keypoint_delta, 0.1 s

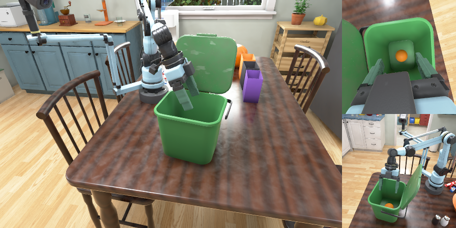R 56 339 609, 40 91 -13, -31 0 -95, 86. Camera 1296, -2 54 84, 100 3 0

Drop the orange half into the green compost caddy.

R490441503501500500501500500
